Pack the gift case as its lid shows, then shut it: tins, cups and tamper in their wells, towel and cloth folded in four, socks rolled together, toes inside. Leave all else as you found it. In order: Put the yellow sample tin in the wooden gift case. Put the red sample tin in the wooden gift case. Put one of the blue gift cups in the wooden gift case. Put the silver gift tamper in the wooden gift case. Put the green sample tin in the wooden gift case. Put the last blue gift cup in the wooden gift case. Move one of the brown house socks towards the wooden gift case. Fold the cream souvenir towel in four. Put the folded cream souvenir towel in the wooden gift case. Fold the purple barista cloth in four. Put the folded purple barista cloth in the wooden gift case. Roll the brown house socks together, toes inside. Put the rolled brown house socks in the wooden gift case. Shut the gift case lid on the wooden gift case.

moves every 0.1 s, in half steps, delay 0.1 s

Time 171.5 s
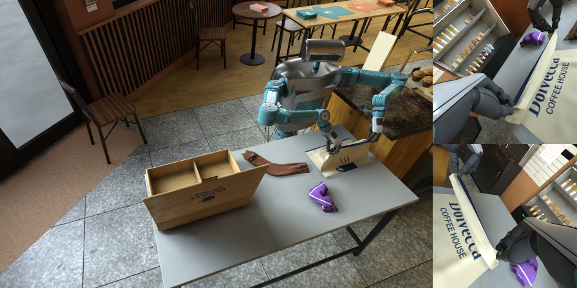C544 R654757495501600500570499428000t513537625i523549625m505553626e563702506 L716757517500600499510501600000t514461625i524452625m505450626e770711594

R516484455494500496500 L517484456494500500500e497492488
R517482447493500494500 L520482449492500501500e493490483
R518480445492500492500 L522480443489500500500
R519482442492500492500 L522482443489500500500
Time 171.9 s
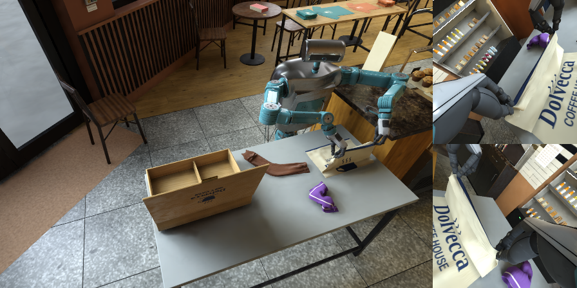C544 R657754485504600496570494428000t513537625i523549625m505553626e564701506 L719754507499600494510506599000t514461625i524452625m505450626e769710591

R519484442492500492500 L522484443489500500500
R519486442492500492500 L519486442489500500500
R519488442492500492500 L520488444489500500500
R518496443492500492500 L520496444490500502500
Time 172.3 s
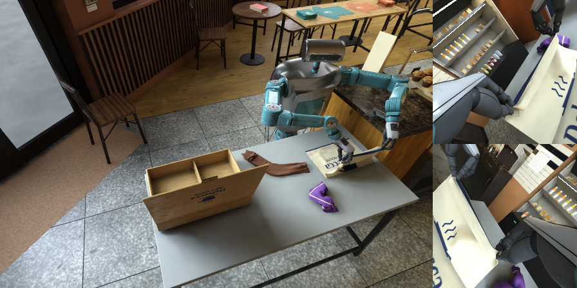C544 R662750472509599491569487429000t513537625i523549625m505553626e567702505 L724750494499599487510513599000t514461625i523452625m505450626e767710586

R518506445492500492500e517508495 L520506444490500502500
R518510445491500493500 L521510446489500500500e489508479
R518508445491500493500 L521508446487500501500e489506479
R517508447492500492500 L520508449487500501500
